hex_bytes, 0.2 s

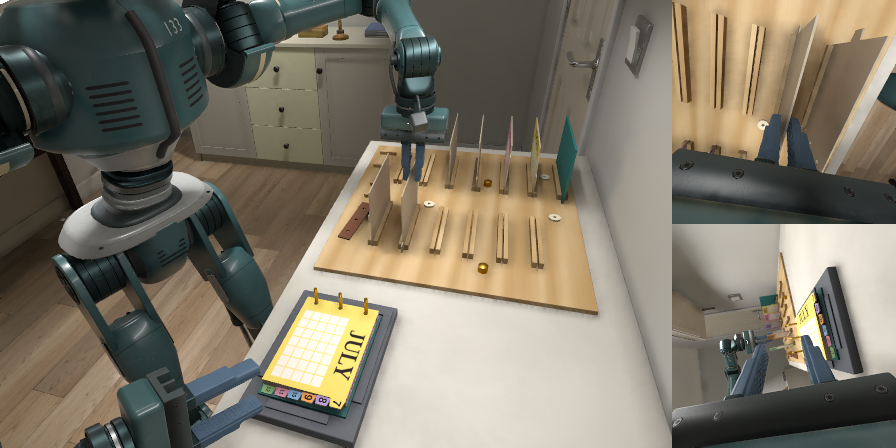R -119 419 309, 75 18 63, -7 98 -20, 40. L 119 408 758, 0 100 -1, -95 0 30, 10. Base. Camera 521, -3 56 83, 100 6 0

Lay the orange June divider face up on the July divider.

800800800800800800A1F800800800800800800FF4800800800
